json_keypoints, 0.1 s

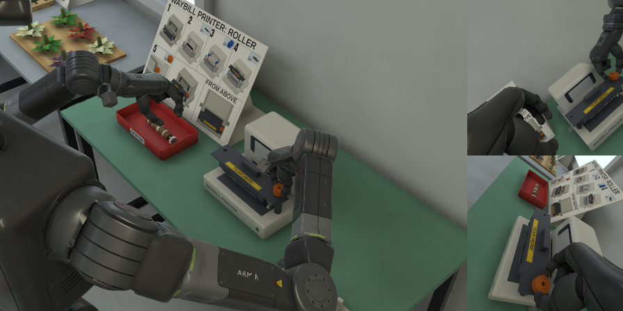R 514 -185 124, 0 -1 -100, 53 85 -1, 10, tips 14 29 124, 16 66 125, 6 43 72, -10 40 64, -21 39 57. L 462 88 242, 25 -24 -94, -83 44 -34, 30, tips 14 -24 124, 24 -69 125, 6 -69 125, -10 -40 66, -22 -39 60. Base. Camera -304 -647 1052, 61 44 -66, 58 -81 -1
{"right": {"points": [514.7, -184.6, 244.2, 506.2, -198.1, 124.3, 522.2, -172.2, 124.1], "thumb": [13.5, 29.3, 123.8], "index": [15.6, 66.1, 125.1], "middle": [6.4, 43.4, 72.0], "ring": [-9.6, 40.3, 63.8], "little": [-21.2, 39.4, 57.4]}, "left": {"points": [431.5, 116.0, 354.6, 441.0, 98.5, 233.7, 482.5, 76.5, 250.4], "thumb": [14.4, -24.4, 124.3], "index": [23.7, -69.3, 125.2], "middle": [6.1, -69.1, 125.4], "ring": [-10.1, -40.4, 66.2], "little": [-21.7, -38.8, 59.9]}, "base": [0.0, 0.0, 0.000]}

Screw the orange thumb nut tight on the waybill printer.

{"right": {"points": [514.6, -184.6, 244.1, 505.4, -189.5, 124.1, 522.9, -180.0, 124.1], "thumb": [17.3, 46.9, 118.2], "index": [17.6, 47.7, 119.5], "middle": [6.4, 43.3, 69.1], "ring": [-9.6, 40.3, 60.9], "little": [-21.0, 39.3, 56.2]}, "left": {"points": [431.5, 115.8, 354.6, 441.1, 98.3, 233.7, 482.6, 76.3, 250.4], "thumb": [14.6, -24.3, 124.3], "middle": [6.1, -69.2, 125.4], "little": [-21.5, -38.8, 60.0]}}
